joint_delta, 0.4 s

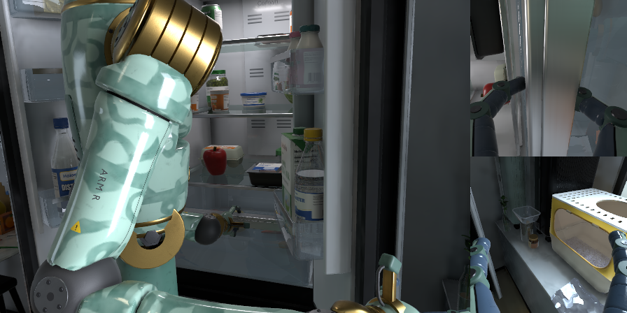R joints -30 0 41 113 105 -47 -5, 263 -318 287, 99 15 -7, 16 -98 12, 83, tips 0 -50 96, 0 49 97. L joints -24 10 -10 97 -83 -51 103, 288 276 173, 74 64 -23, -17 -15 -97, 23, tips 0 13 94, 0 -20 96. Torso joints 740. Camera -85 -578 535, 39 90 -20, 91 -41 -4

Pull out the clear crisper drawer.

L422457443541425448527485t500477486i500543465
